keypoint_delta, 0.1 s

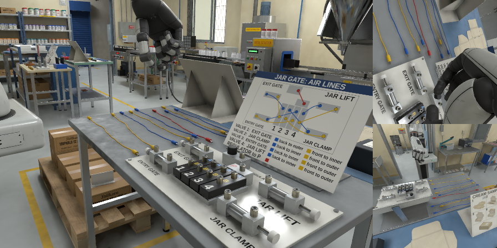R -79 95 828, 13 91 -38, 48 28 83, 11, tips 25 43 155, 25 89 156, 8 61 105, -14 57 94, -30 55 84. Base. Camera 390, 1 29 96, 100 -2 0

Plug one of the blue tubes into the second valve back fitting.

R514537541482491483479494472t500500500i500500500m500500500r500501500l500500501 B500500500
